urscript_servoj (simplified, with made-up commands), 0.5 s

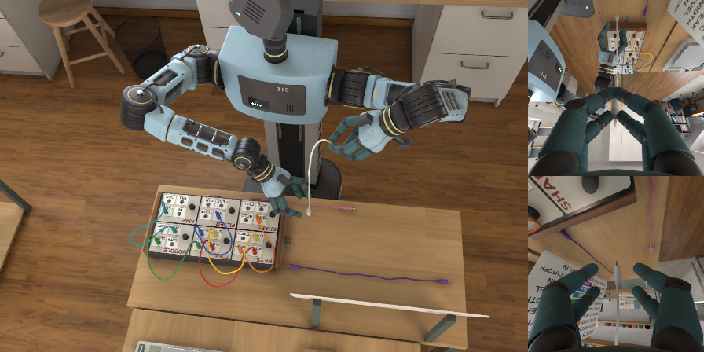R joints 113 19 -106 113 92 -34 -69, 389 139 142, 15 65 -74, -97 22 -1, 46, tips 19 -31 131, 19 31 131, -19 31 131, -19 -31 131. L joints 143 60 -94 81 -33 104 53, 384 236 466, 8 -66 -74, 99 12 0, 0, tips 19 2 131, 19 -7 132, -19 -11 130, -19 8 130. Torso joints 646. Base. Camera 962 290 1383, -45 -19 -87, -26 96 -8
right: servoj([1.9738, 0.3332, -1.8584, 1.9809, 1.6109, -0.5857, -1.2030])
right: rq_move(151)
right: set_thumb([0.019, -0.031, 0.131])
right: set_index([0.019, 0.031, 0.131])
right: set_middle([-0.019, 0.031, 0.131])
right: set_ring([-0.019, -0.031, 0.131])
left: servoj([2.4881, 1.0556, -1.6367, 1.4143, -0.5718, 1.8119, 0.9330])
left: rq_move(255)
left: set_thumb([0.019, 0.002, 0.131])
left: set_index([0.019, -0.007, 0.132])
left: set_middle([-0.019, -0.011, 0.130])
left: set_ring([-0.019, 0.008, 0.130])
set_torso([0.646])
set_base([0.000, 0.000, 0.0000])

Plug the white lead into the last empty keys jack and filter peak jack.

right: rq_move(150)
left: set_thumb([0.019, -0.005, 0.127])
left: set_index([0.019, 0.009, 0.125])
left: set_middle([-0.019, 0.000, 0.125])
left: set_ring([-0.019, -0.003, 0.125])
set_base([0.000, 0.000, -0.0002])
